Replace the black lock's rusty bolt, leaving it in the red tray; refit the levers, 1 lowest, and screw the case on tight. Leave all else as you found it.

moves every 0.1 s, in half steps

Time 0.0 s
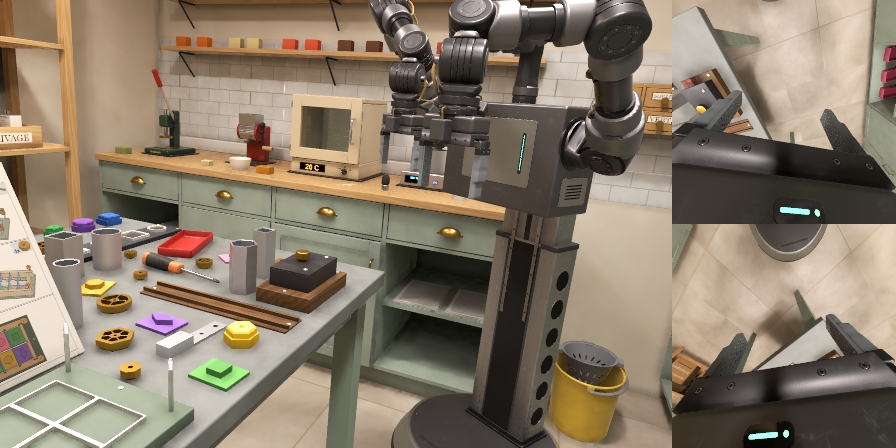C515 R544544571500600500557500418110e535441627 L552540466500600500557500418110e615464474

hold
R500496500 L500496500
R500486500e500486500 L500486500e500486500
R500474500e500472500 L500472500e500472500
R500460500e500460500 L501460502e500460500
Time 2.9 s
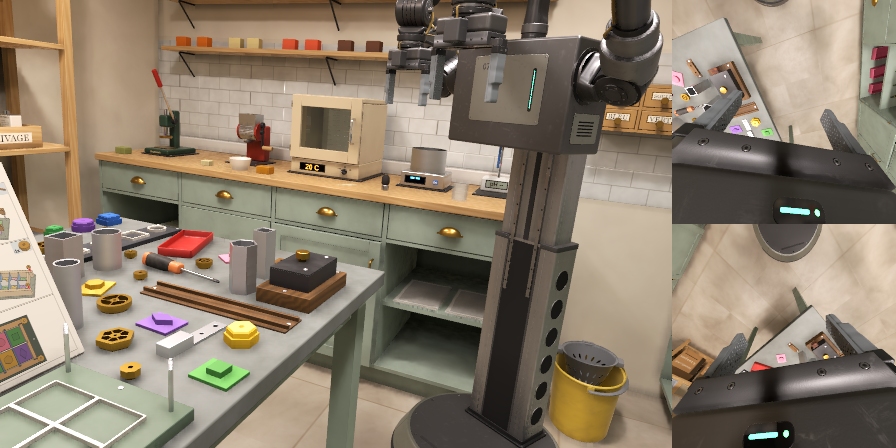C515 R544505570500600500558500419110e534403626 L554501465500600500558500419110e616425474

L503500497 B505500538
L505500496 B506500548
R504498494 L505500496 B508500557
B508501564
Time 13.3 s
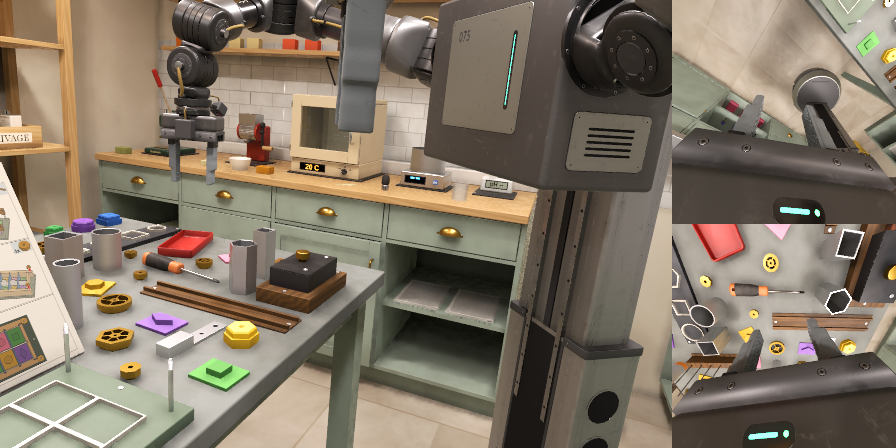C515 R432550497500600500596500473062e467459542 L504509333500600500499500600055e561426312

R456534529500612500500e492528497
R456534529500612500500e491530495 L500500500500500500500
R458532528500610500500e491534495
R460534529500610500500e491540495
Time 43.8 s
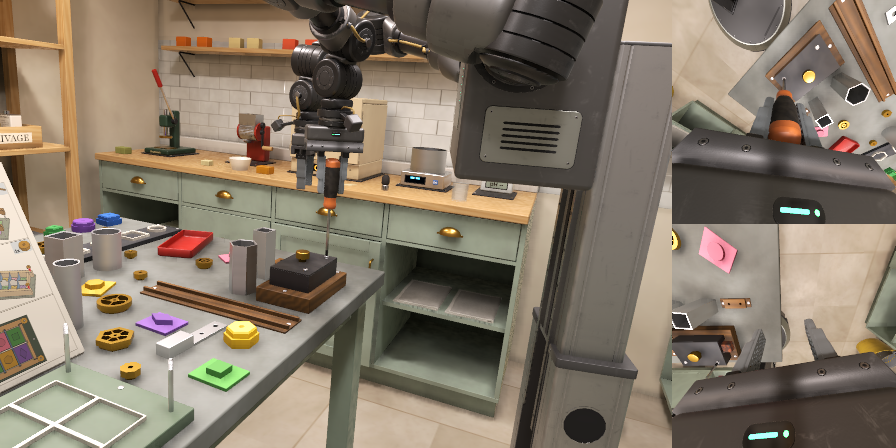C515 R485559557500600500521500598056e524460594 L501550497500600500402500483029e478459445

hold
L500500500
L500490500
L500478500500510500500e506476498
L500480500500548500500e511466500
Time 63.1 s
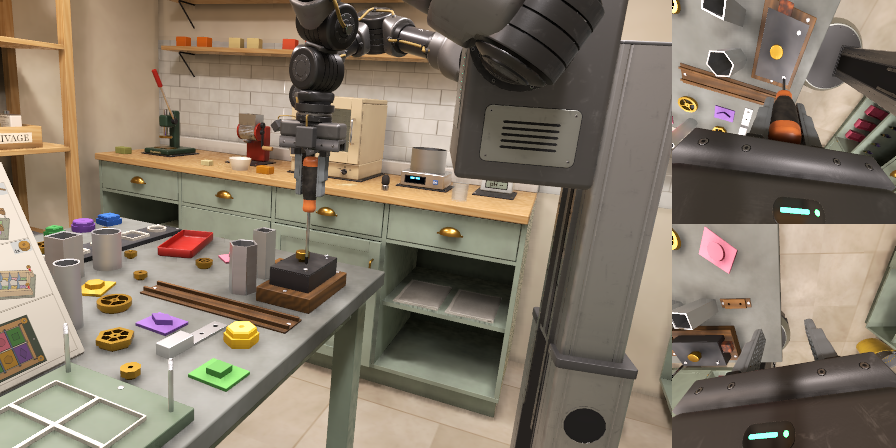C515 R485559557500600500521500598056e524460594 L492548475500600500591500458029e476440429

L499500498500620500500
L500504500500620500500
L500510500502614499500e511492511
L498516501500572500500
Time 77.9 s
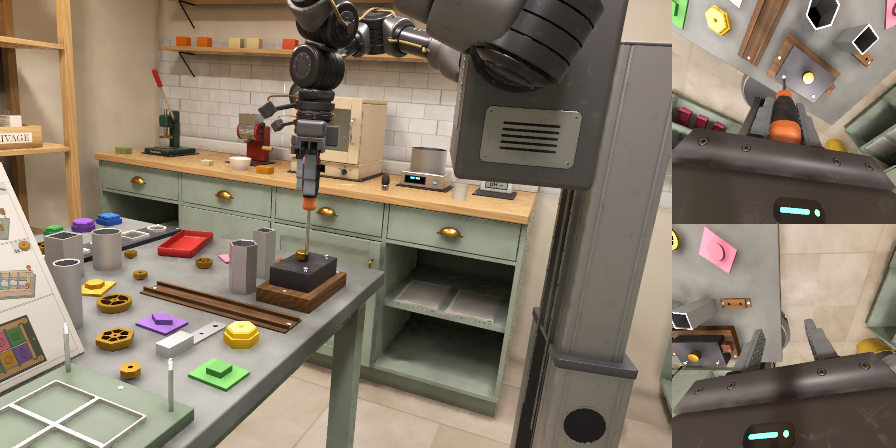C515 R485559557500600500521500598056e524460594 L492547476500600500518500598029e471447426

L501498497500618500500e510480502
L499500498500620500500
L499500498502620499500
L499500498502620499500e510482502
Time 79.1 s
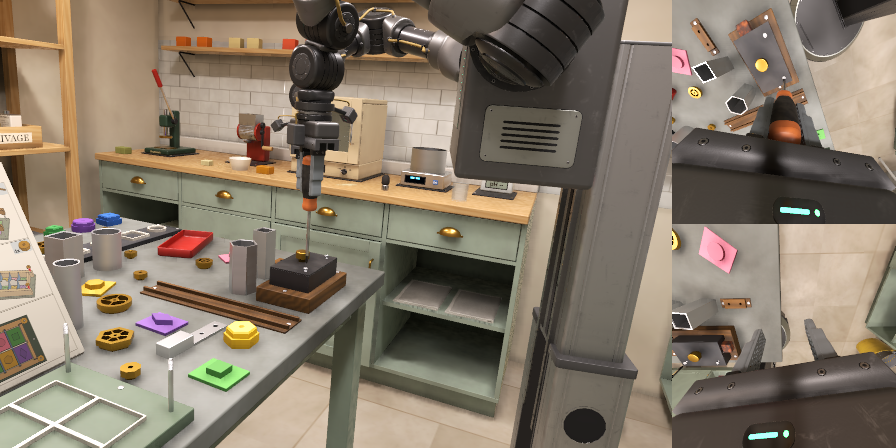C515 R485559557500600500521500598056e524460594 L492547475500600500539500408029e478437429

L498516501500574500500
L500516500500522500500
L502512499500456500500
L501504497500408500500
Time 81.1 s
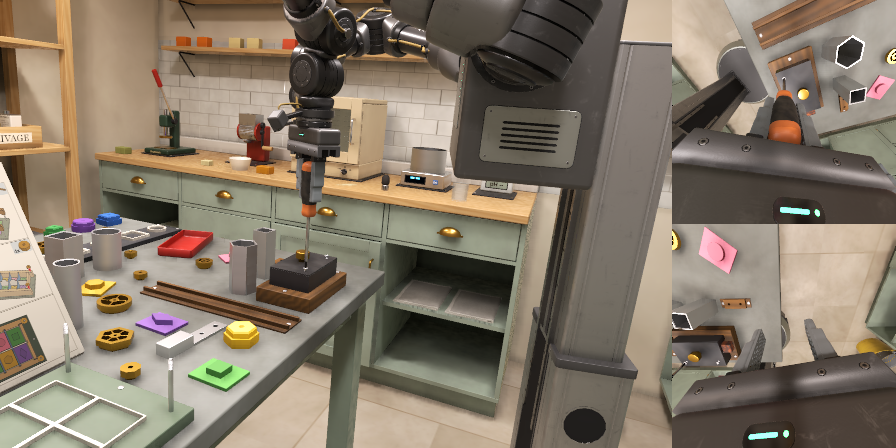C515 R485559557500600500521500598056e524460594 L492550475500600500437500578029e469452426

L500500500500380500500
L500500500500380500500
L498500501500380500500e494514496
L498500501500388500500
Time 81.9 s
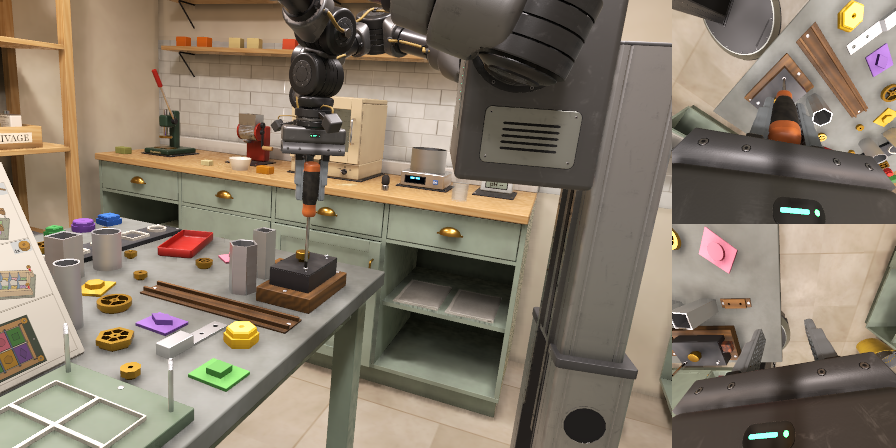C515 R485559557500600500521500598056e524460594 L492550476500600500401500483029e468455426

R500500500500500500468 L500494500500500500500
L499484498
R500500500 L495472489
R501500497500502500500 L488464477
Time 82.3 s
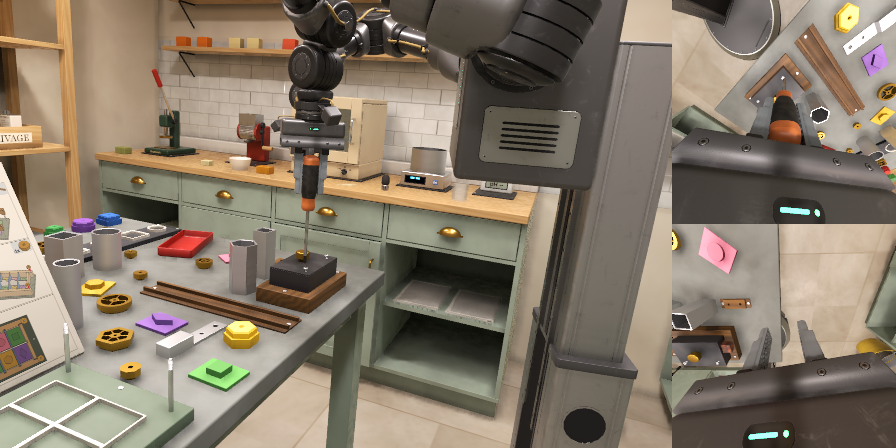C515 R485559557500600500521500598031e524460594 L491546474500600500401500483029e468453424

R504502490500510500500 L475456450
R506506474500520500500 L462454423e489460409
R513512447502544499500 L446454395e488460377
R518516419502568499500 L436458377e494468360
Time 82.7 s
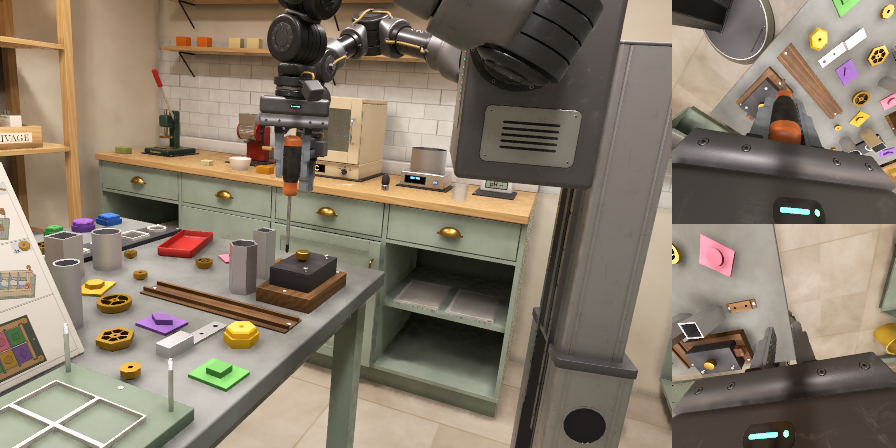C515 R487561550500600500543500590024e521461592 L482537457500600500401500483029e466446406

R525522399500584500500 L434462367e503476350
R530524390500594500500 L435464364e517476352
R531524387500598500500 L440466365e535466358
R531526387500600500500 L442468366e543472363
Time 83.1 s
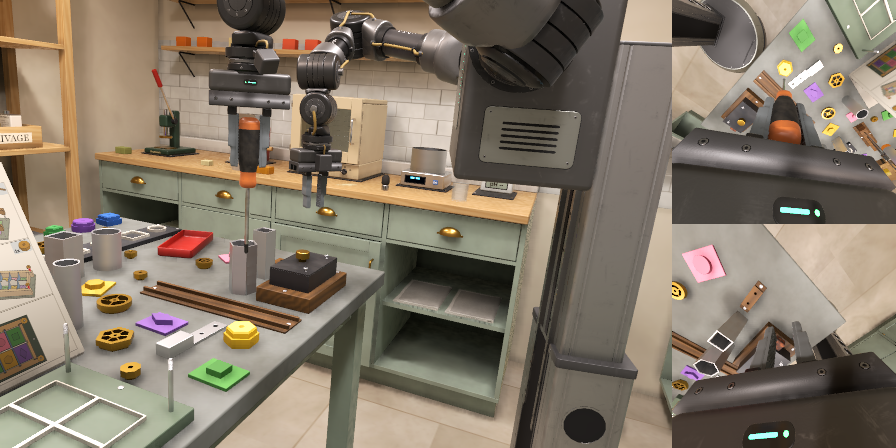C515 R493566527500600501589500545024e508465580 L469529429500600500401500483029e470440375

R532526389498600501500 L448474364e545490369
R531526387498600501500 L448478357e555494376
R527528393500594500500 L449480356e561492391
R526534405500586500500 L450480358e561500401
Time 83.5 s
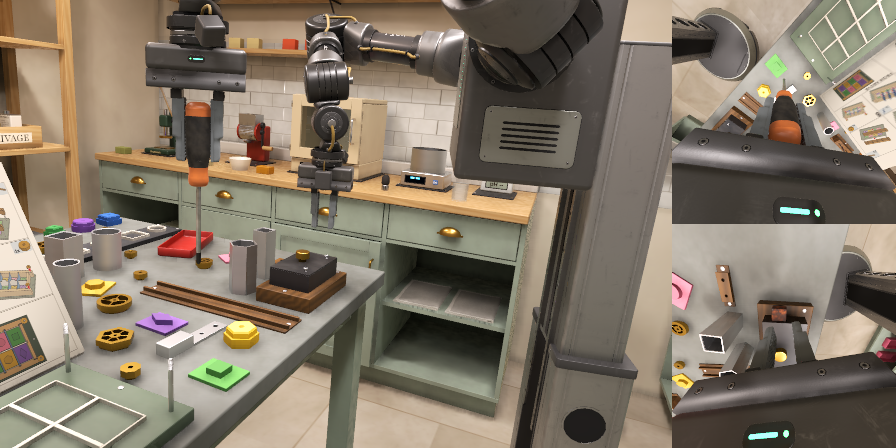C515 R499572505500600501598500478024e494471559 L458525400500600500401500483029e481438349

R521540431500564500500 L454480374e551510418
R513546458498540501500 L462484392e539512438
R507546484497520499500 L471488425e527508461
R502542499 L482492456e516504481
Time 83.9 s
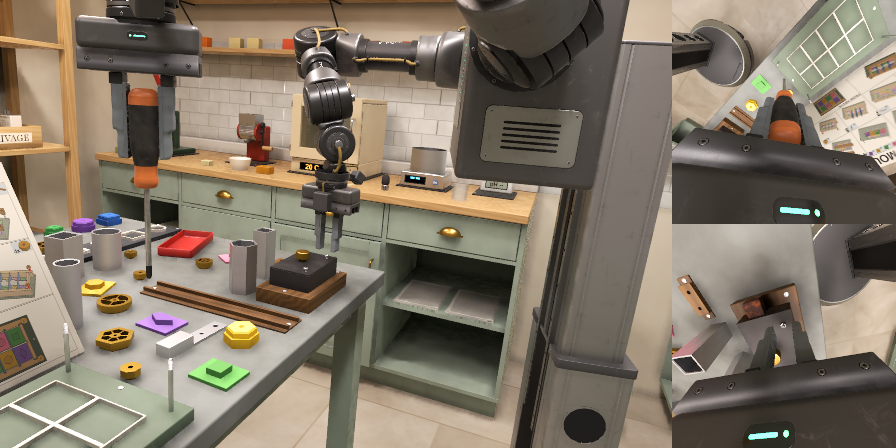C515 R502581496500600500589500454024e489480548 L451522379500600501401500483029e490441334

R500530504 L490494480
R499516503
R500506500
hold
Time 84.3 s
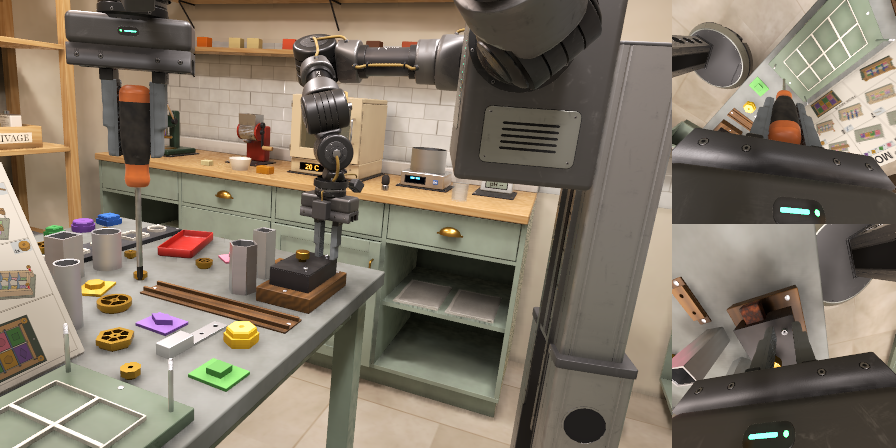C515 R501584497500600500589500454024e489484548 L451522378500600500401500483029e491441334

hold
hold
hold
hold
R502500499501500502492
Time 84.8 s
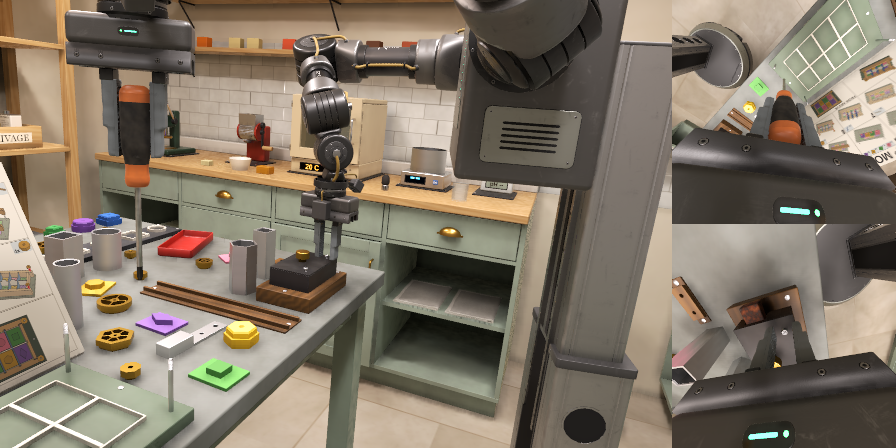C515 R501584497500600500589500454024e489484548 L450522378500600500401500483029e491441334

hold
R500500500500500500492
hold
R501500502500500500496
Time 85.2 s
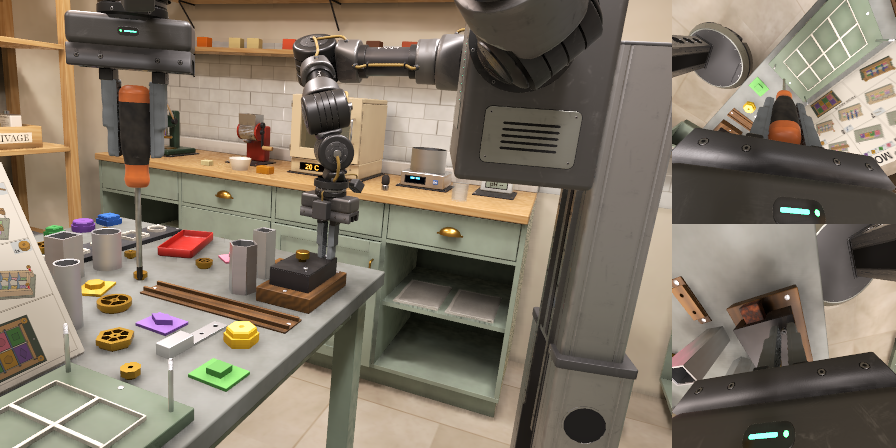C515 R501584497500600500589500454011e489484548 L451522378500600500401500483029e491441334

hold
hold
hold
R501500502500492500497
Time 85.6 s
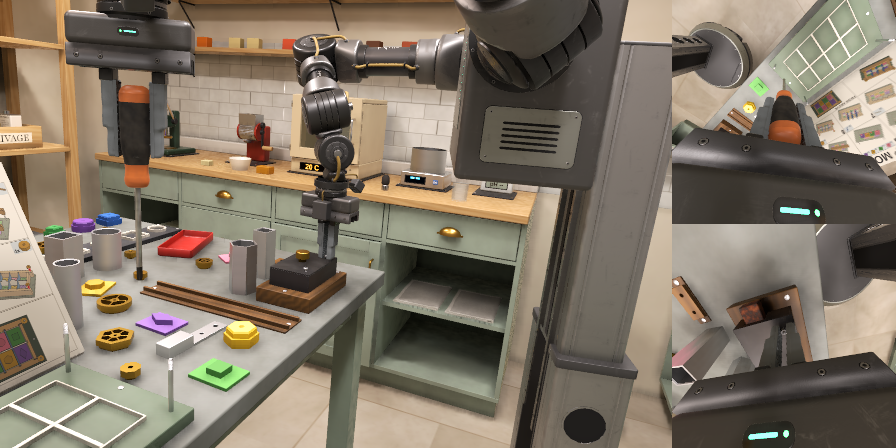C515 R502584497500600500589500454008e489484548 L450522378500600500401500483029e491441334

R501500502500454500497
R501500502500414500497e498490494 Le500498500
R501500502500392500500
R500500500500388500500
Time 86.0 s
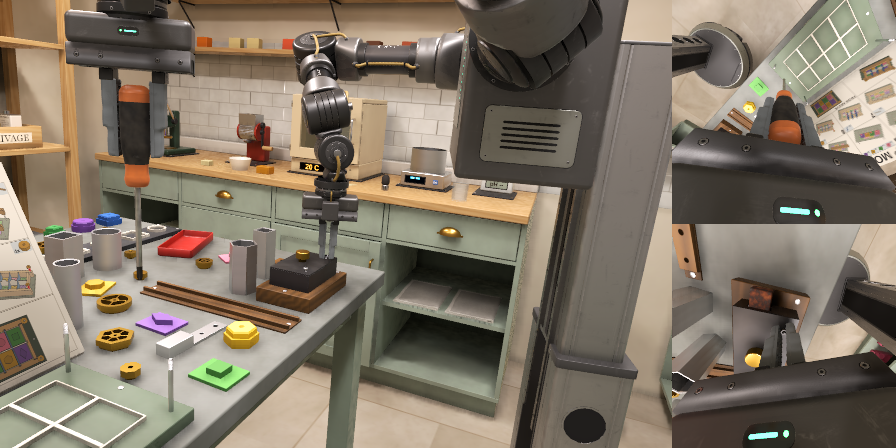C515 R502584497500600499599500513008e489483547 L450522378500600500401500483029e491440334

R500500500500386500500
R500500500501386502500e495488489
R500500500501386502500
R500500500500386500500
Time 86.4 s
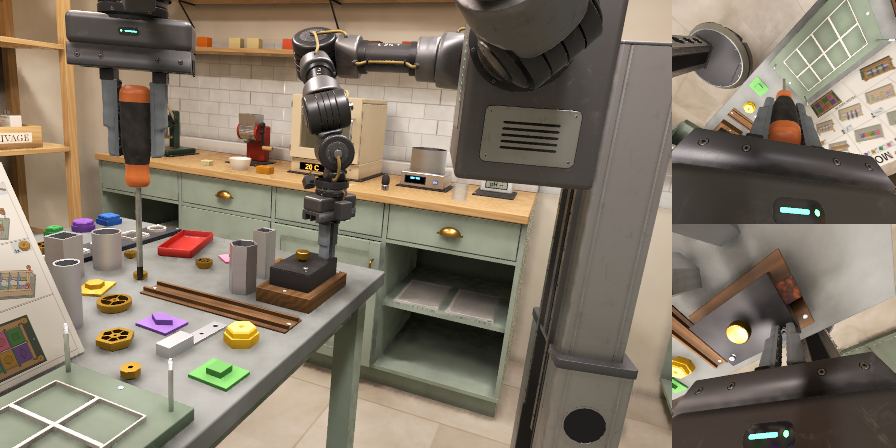C515 R502584497500600500558500581008e488481546 L451522378500600500401500483029e491441334

R500500500500386500500
R500500500500388500500e496490491
R500500500500386500500
R500500500500386500500
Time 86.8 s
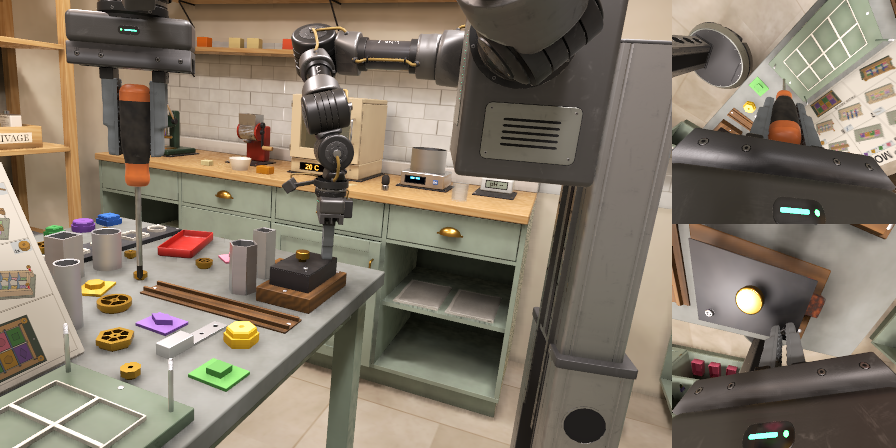C515 R502584497500600500481500598008e488480545 L451522378500600500401500483029e490440334

R500500500500388500500
R500500500500388500500e498490490
R500500500500388500500
R500500500500386500500
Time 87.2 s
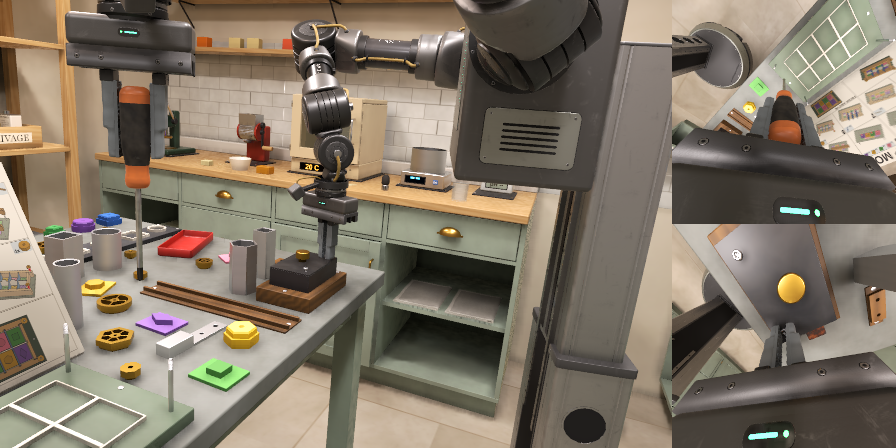C515 R501584497500600500416500555008e488478544 L451522378500600500401500483029e491441334

R500500500498388501500e500490494
R500500500498386501500
R500500500500386500500
R500500500500386500500
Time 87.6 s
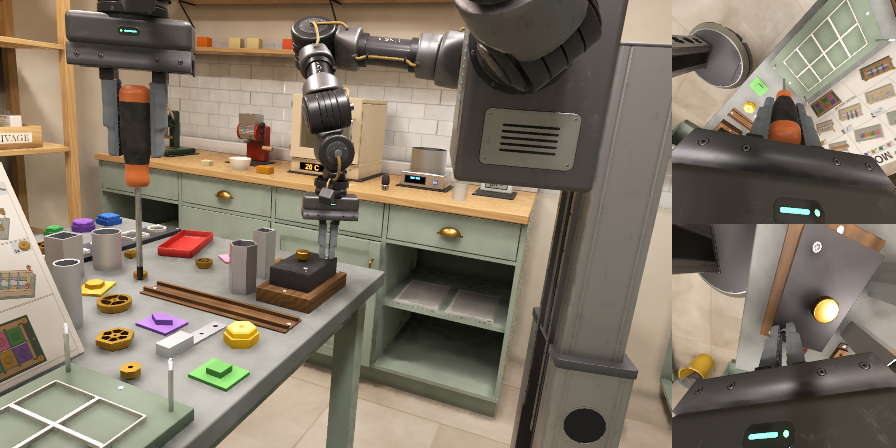C515 R502584497500600500403500477008e488476542 L451522378500600500401500483029e491441334

R500500500500388500500
R500498500500398500500e501512508
R500496500500434500500
R500494500500474500500
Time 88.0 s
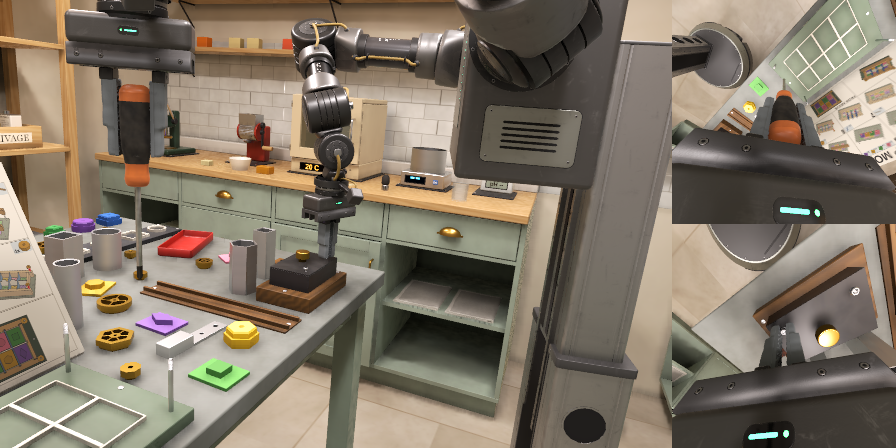C515 R501584497500600500432500427008e488477544 L451522378500600500401500483029e491440334

hold
hold
hold
hold
hold
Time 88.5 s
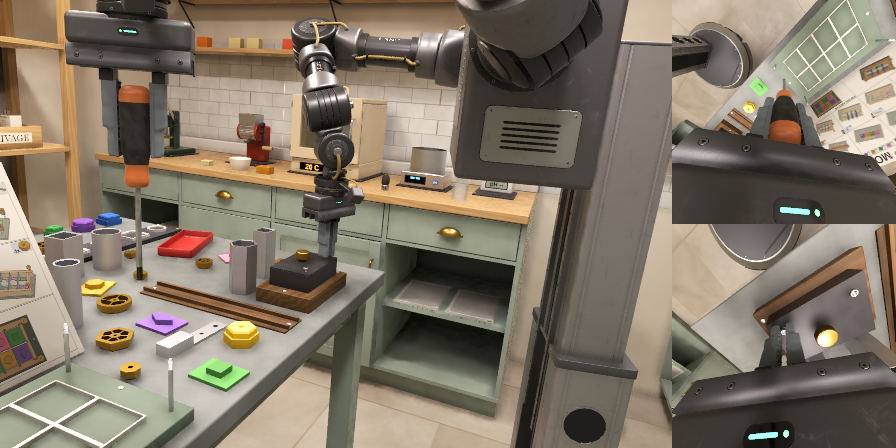C515 R501583497500600500433500426008e488477543 L450522378500600500401500483029e491441334

R501490502
R499478503
R492466508500508500500
R484460519500522500500
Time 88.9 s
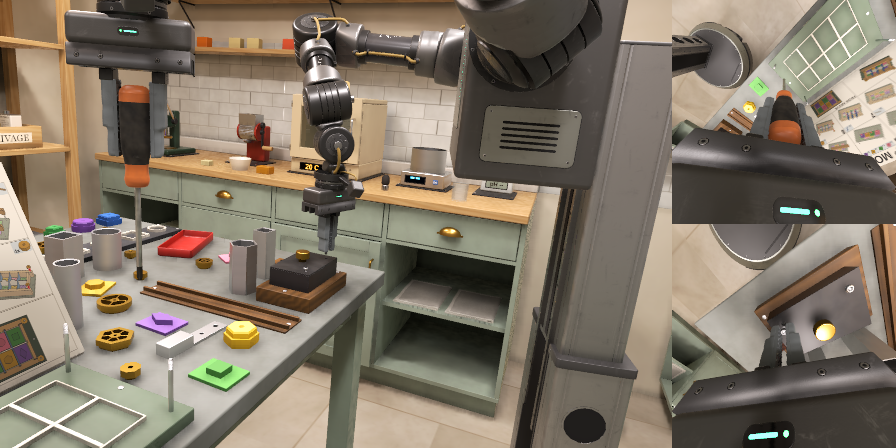C515 R501579497500600500431500427008e488473545 L450522378500600500401500483029e491441334

R469470541500546500500
R451486566500568500500
R437502582500586500500
R430510592500594500500e536504582
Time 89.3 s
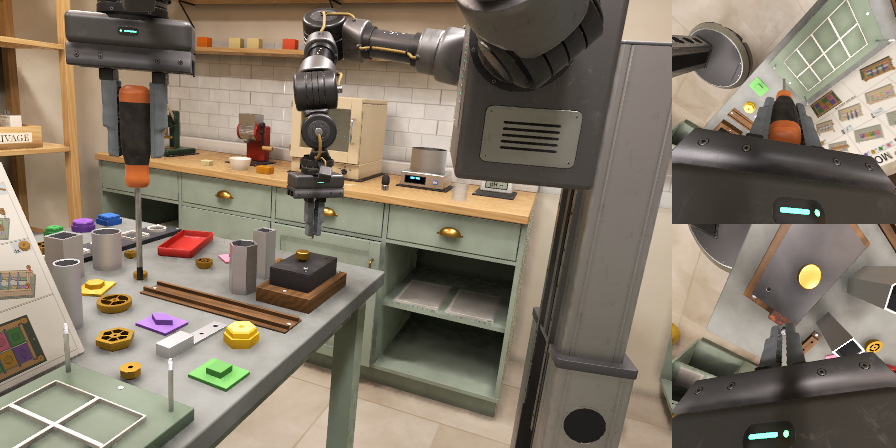C515 R492575509500600500407500464008e493470558 L451522378500600500401500483029e491441334

R430514594500598500500e535508570
R434518586500592500500
R447530570500576500500
R460546551501556502500e514552529
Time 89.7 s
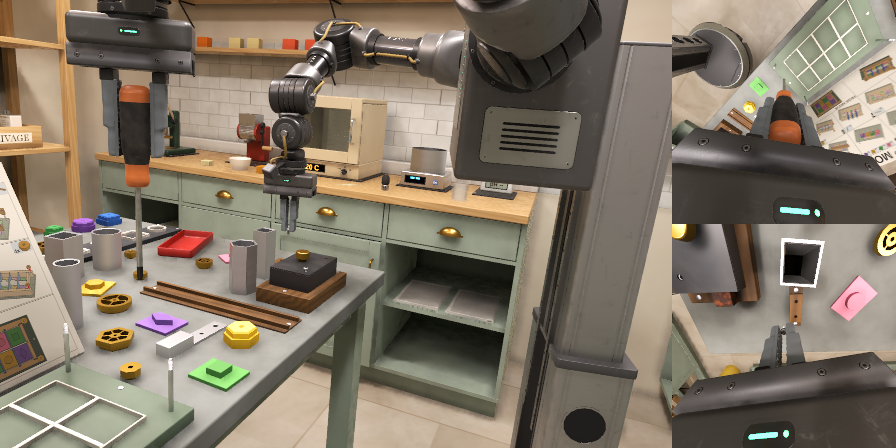C515 R478580526501600500404501528008e500473570 L451522378500600500401500483029e491441334

R479562528501530502500e507568517
R492568512501512502500
R499560503
R499546498
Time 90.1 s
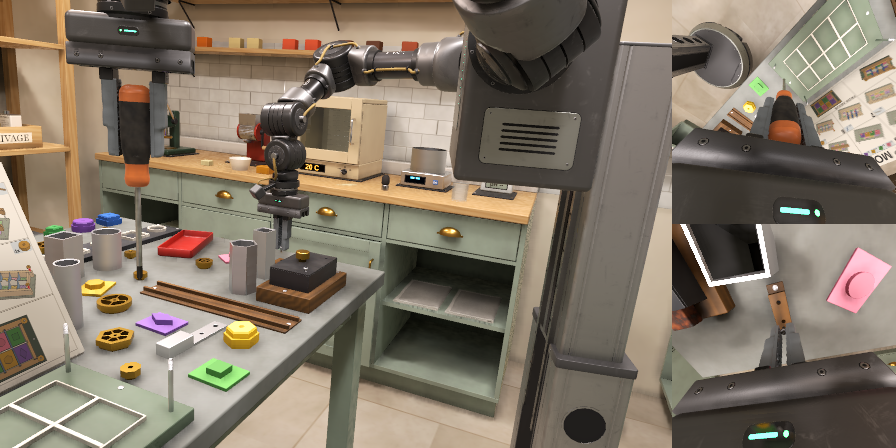C515 R475593531500600500409500542008e500486572 L450522378500600500401500483029e491441334

R501530497
R502520499
R500510500
R500506500
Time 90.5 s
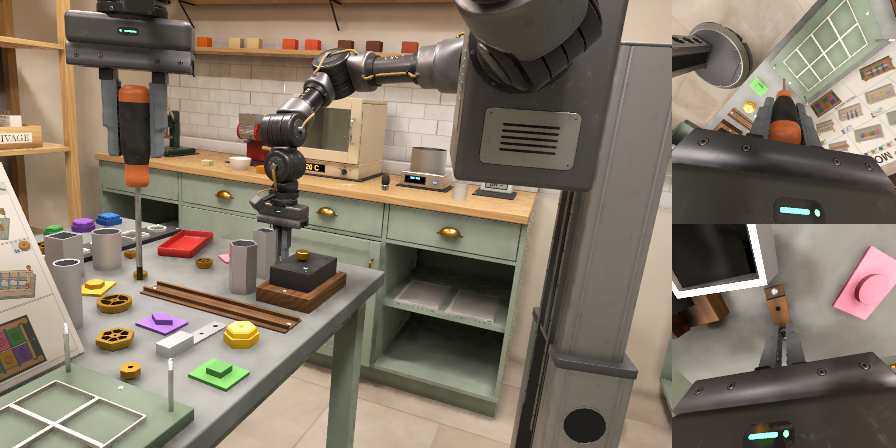C515 R475598530500600500409500541008e500490571 L450522378500600500401500483029e491441334

hold
hold
hold
R501500502500500500516
hold
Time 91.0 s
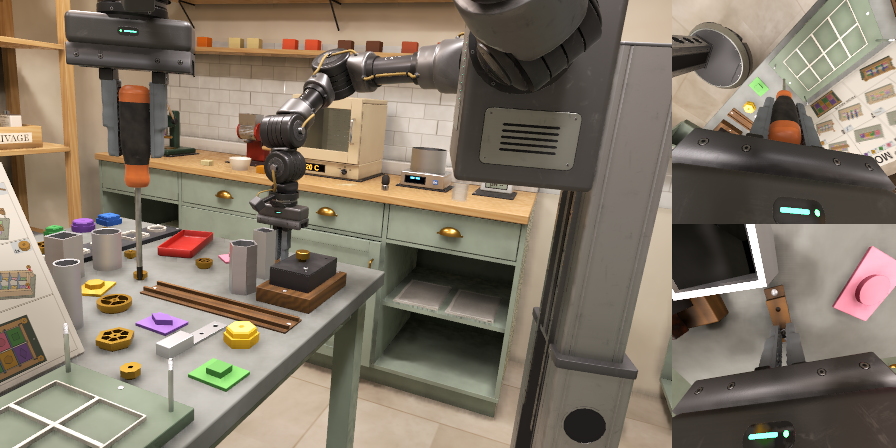C515 R475598530500600500409500541008e500490571 L450522378500600500401500483029e491441334

hold
hold
hold
hold
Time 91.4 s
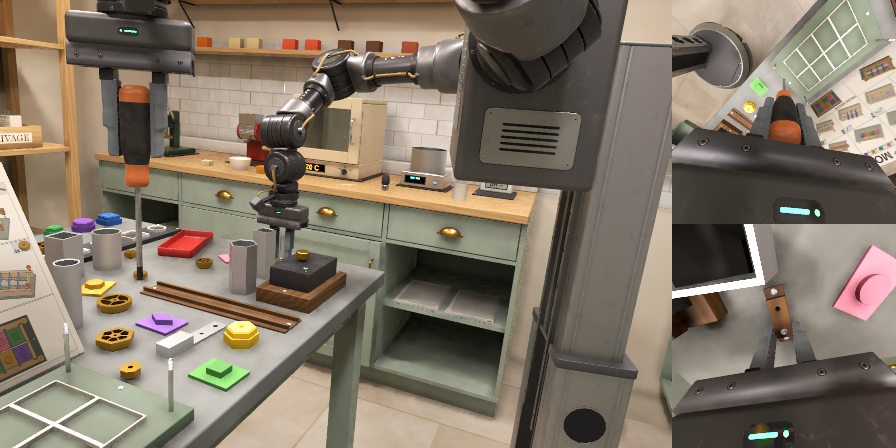C515 R475598530500600500409500541024e500490571 L450522378500600500401500483029e491441334

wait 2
R502492499
R502478499
R500454500
R500428500
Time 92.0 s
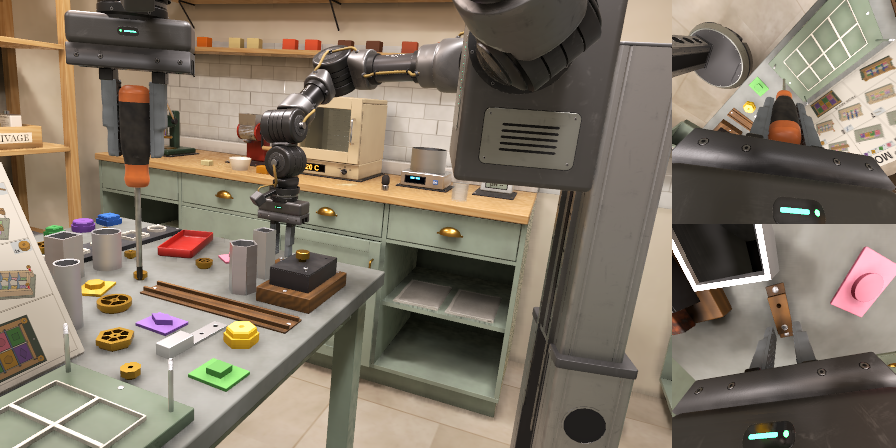C515 R475594530500600500409500541024e500487572 L450522378500600500401500483029e491441334

R500412496500506500500
R502414490499516498500
R508432477499536498500
R513456462500562500500e490478480
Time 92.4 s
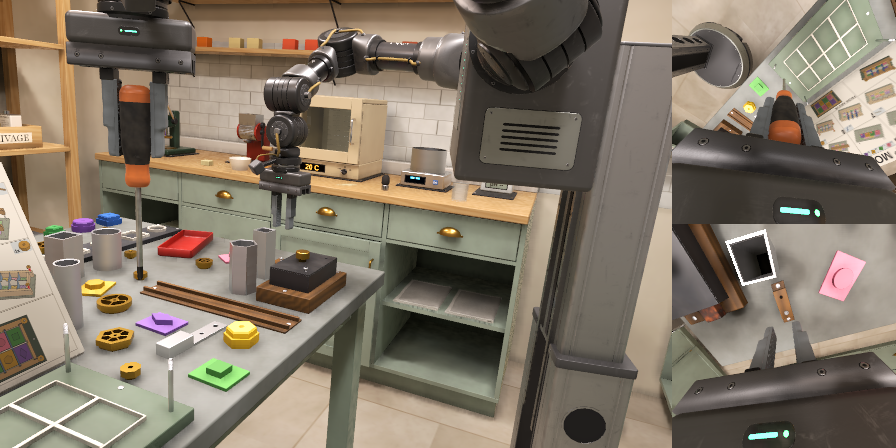C515 R476577528500600500415500552024e502476574 L451522378500600500401500483029e491441334

R515480448500584500500e481494469
R517494441500598500500
R520498438499604498500
R520498438499606498500
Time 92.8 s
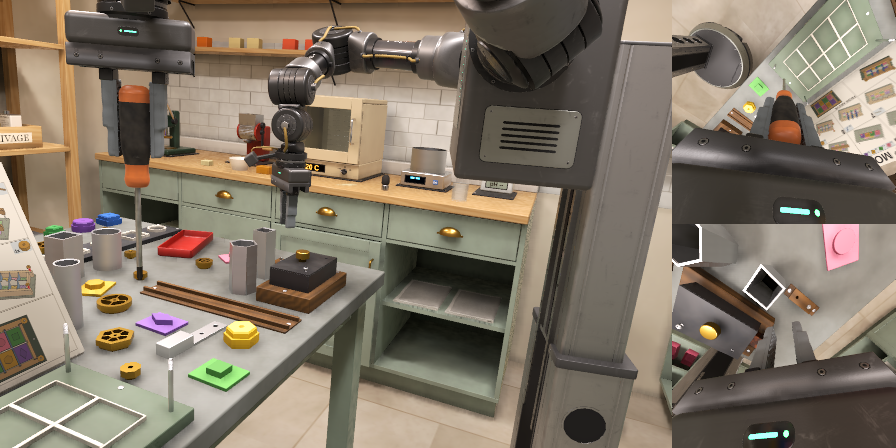C515 R479574517500600500465500594024e498476567 L450522378500600500401500483029e491441334

R520498438500606500500
R520498438500608500500
R519498436500608500500e475496443
R519498436500606500500e473482435
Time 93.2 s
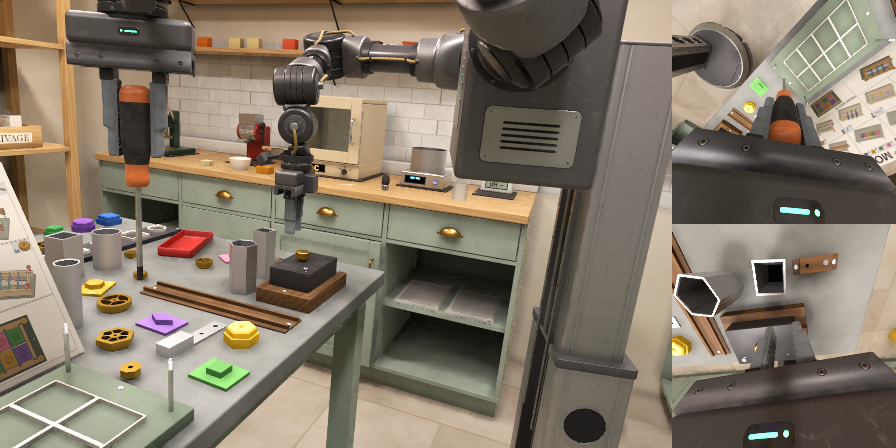C515 R483574503500600500540500592024e493479558 L451522378500600500401500483029e491441334

R517498437500606500500
R520498438499606498500e480502441 Le500502500
R521498440499606498500e482494436
R519496440500606500500e484496435
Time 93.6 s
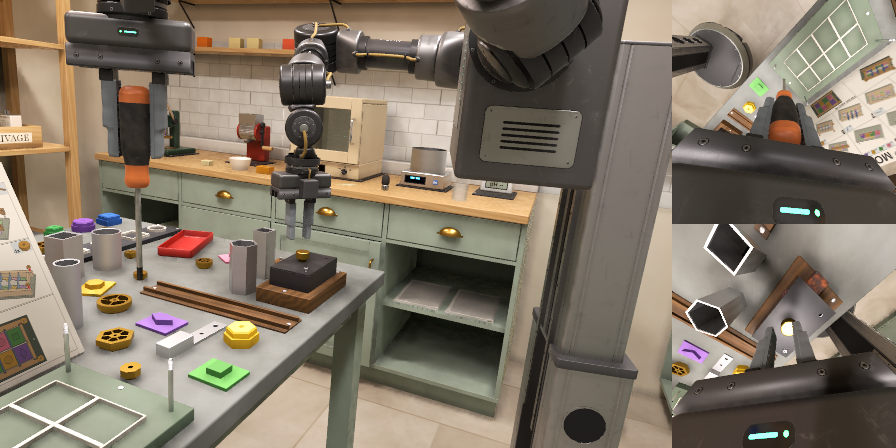C515 R487573490500600500592500539024e488478545 L450522378500600500401500483029e491441334

R519500440500604500500e486508441
R518502439500602500500e486500441
R515512448500588500500e490500444
R511528463500564500500e492518460
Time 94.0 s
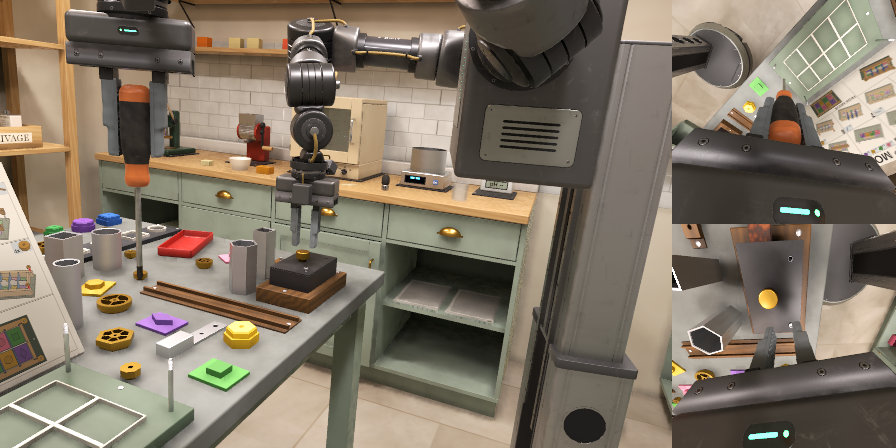C515 R491574478500600500595500470024e485478532 L451522378500600500401500483029e491441334

R509540479500538500500e496536474
R503544492500518500500e499536487
R502538499
R501524502
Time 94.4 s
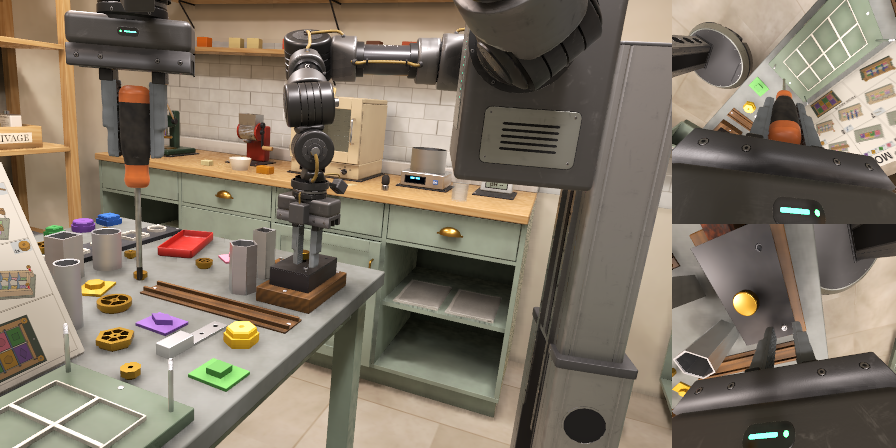C515 R492582475500600501589500454024e485485528 L450522378500600500401500483029e491441334

R501512502
R500504500
hold
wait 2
R500500500500500500492
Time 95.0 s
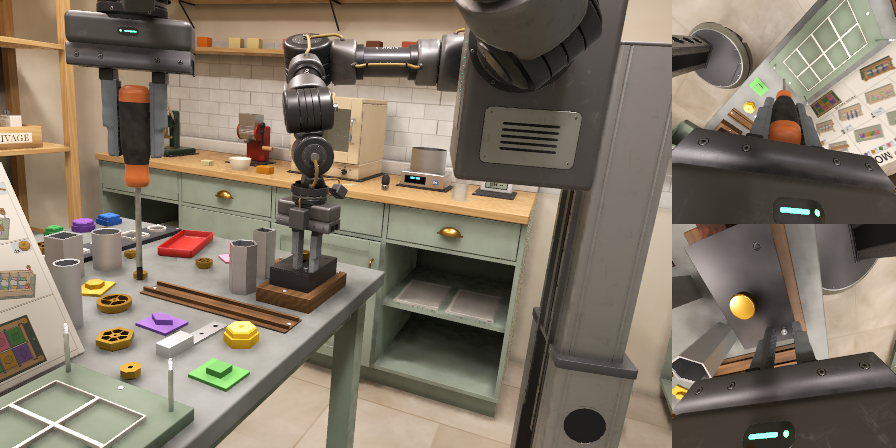C515 R492584475500600500589500454024e485486528 L450522378500600500401500483029e491441334

hold
hold
R500498500500500500492
hold
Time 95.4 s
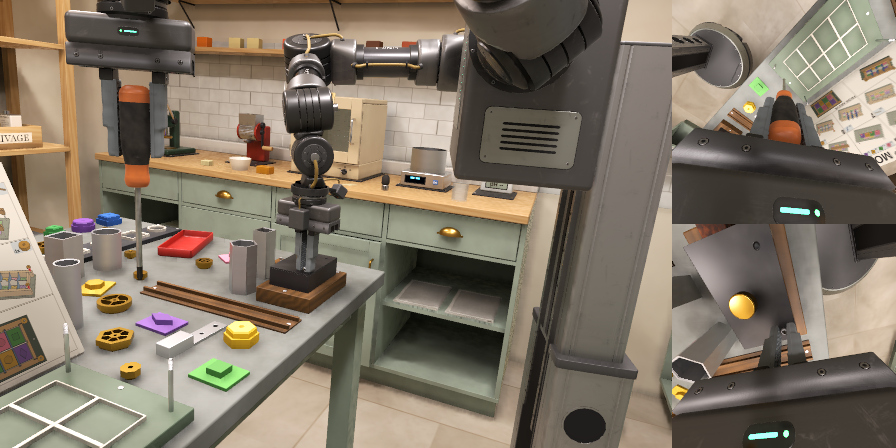C515 R492584475500600501589500454009e485486528 L451522378500600500401500483029e491441334

R501500502498500501497
hold
R501500502500500500497
R501500502502476499497
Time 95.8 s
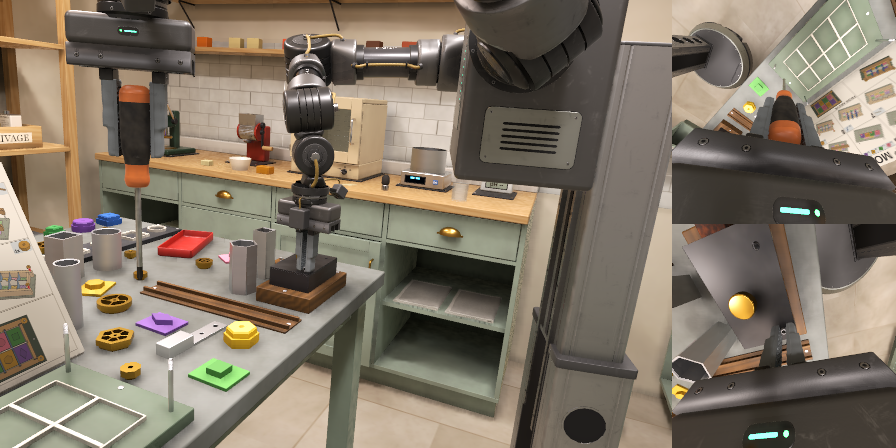C515 R492584475500600500589500454008e485486529 L451522378500600500401500483029e491441334

R501500502500432500497
R501500502500400500500
R501500502500388500500e499476487 Le498500501
R500500500500386500500
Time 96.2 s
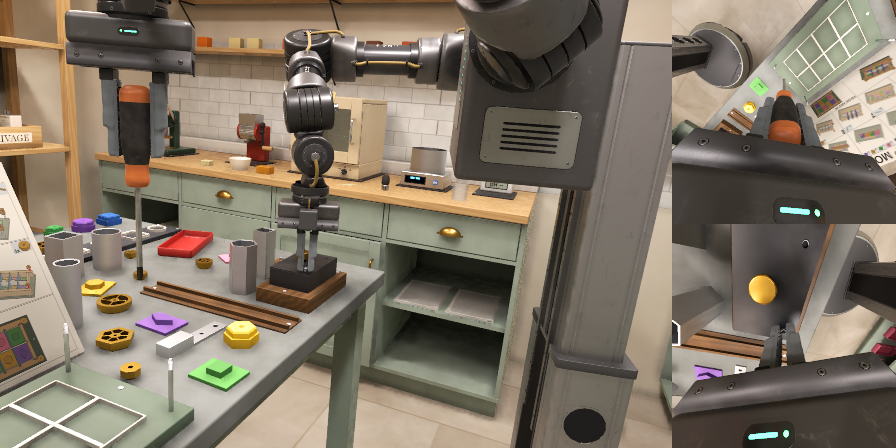C515 R492584475500600500599500513008e485483527 L451522378500600500401500483029e491441334

R500500500500386500500
R500500500500388500500
R500500500500388500500e499474483
R498500501500386500500
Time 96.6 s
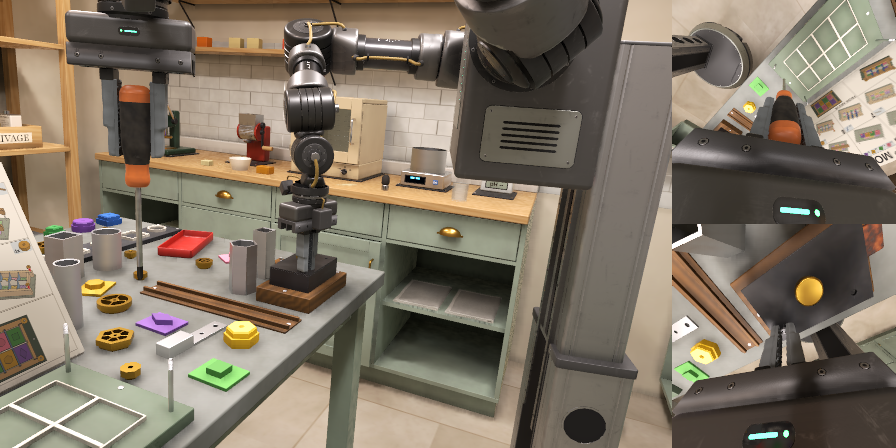C515 R492584475501600500559500581008e485479524 L451522378500600500401500483029e491441334

R500500500501386502500
R500500500499386503500
R500500500498386501500
R500500500500388500500e500496496
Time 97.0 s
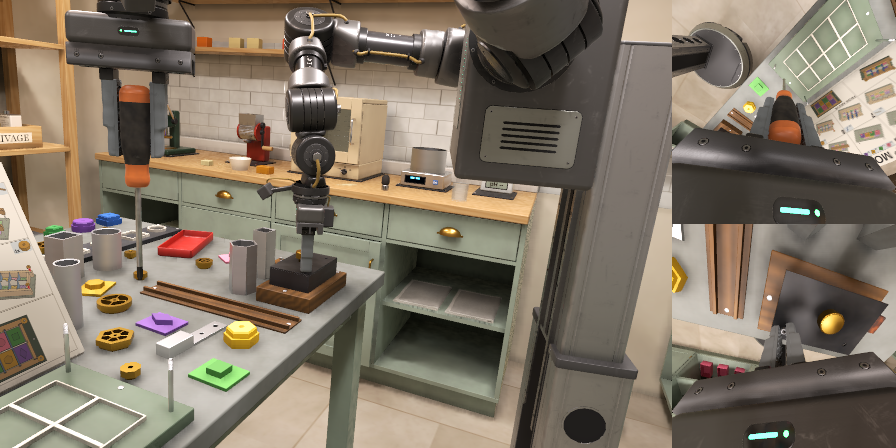C515 R492584475500600500481500598008e485475522 L450522378500600500401500483029e491441334

R500500500500388500500
R500500500500388500500e500502500
R500500500500386500500e500508504
R500500500500386500500
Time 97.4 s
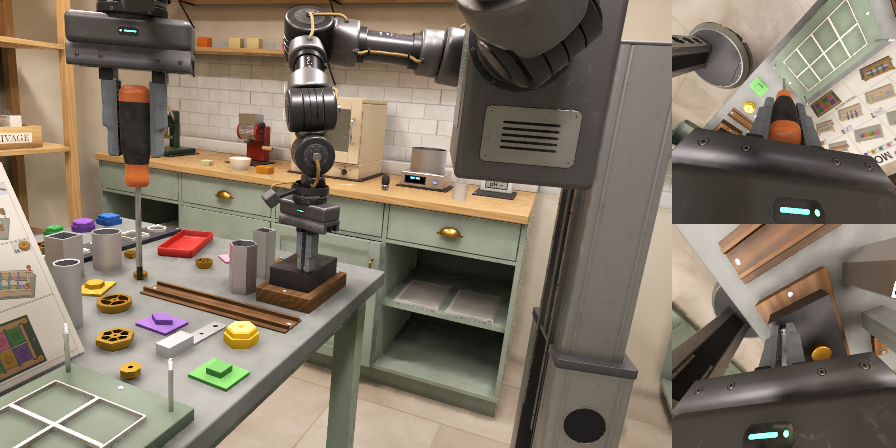C515 R492584475500600500416500554008e485475522 L450522378500600500401500483029e491441334

R500500500500388500500
R500500500500388500500e500500500
R501500497500386500500
R500500500500388500500e500508504
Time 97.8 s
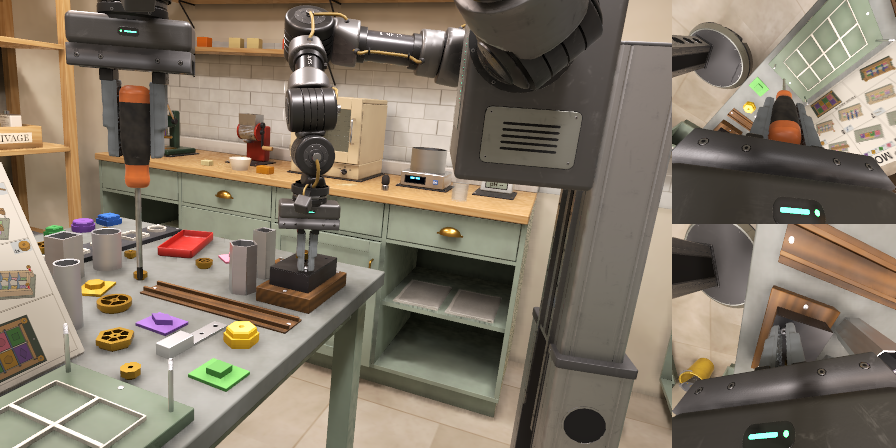C515 R492584475500600500403500476008e485475521 L451522378500600500401500483029e491441334

R500500500500388500500
R502498499499414498500
R502494499500456500500
hold
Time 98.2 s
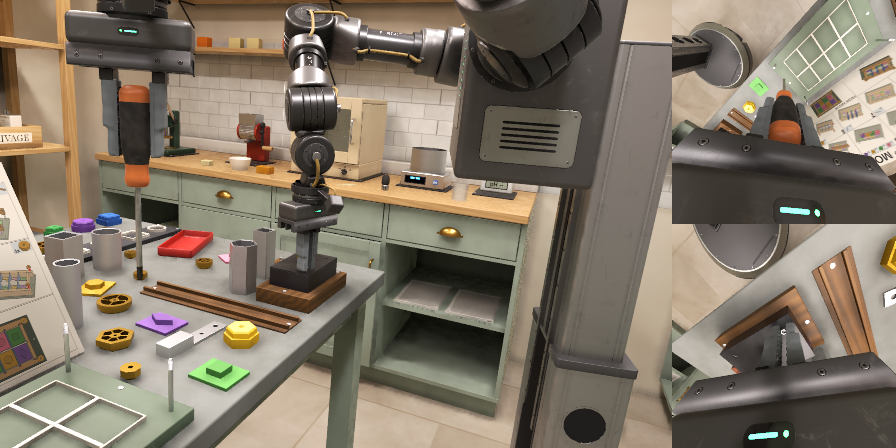C515 R492583475500600500433500426008e485474521 L450522378500600500401500483029e491441334

hold
R500498500
hold
hold
R500488500
